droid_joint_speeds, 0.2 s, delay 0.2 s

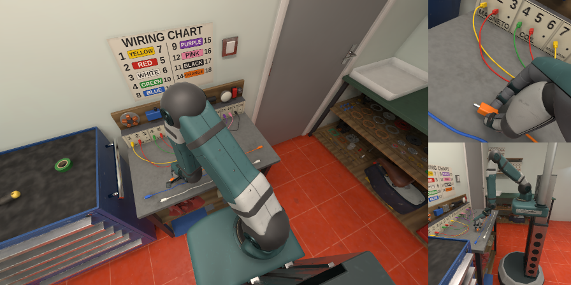R joints -27 45 137 -42 29, 427 220 33, -3 31 -95, 100 8 -1, 0, tips 16 35 124, 16 58 125, 7 44 70. Torso joints 705. Base. Camera 10 150 828, 57 -19 -80, -32 -95 0

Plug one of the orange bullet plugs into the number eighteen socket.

[0.52, -0.64, 0.05, 0.83, 0.64, 1.00, 0.001, 0.020, -0.008, 0.001, -0.018, -0.007, 0.000, 0.000, -0.005, 0.000, 0.000, 0.000, 0.00]
